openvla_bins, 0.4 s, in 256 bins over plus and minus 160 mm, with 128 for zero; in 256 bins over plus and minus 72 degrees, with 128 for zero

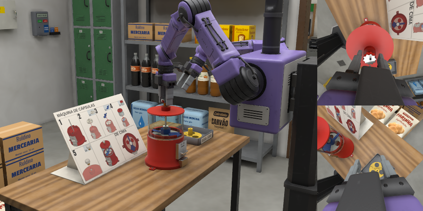R 117 -97 1896, -54 84 2, -32 -23 92, 60. L 30 -19 1630, 0 97 25, -50 -21 84, 47. Base. Camera 1420, 0 -97 -25

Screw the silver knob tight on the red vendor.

128 128 128 128 128 128 162 128 128 128 128 128 128 0 128 128 128
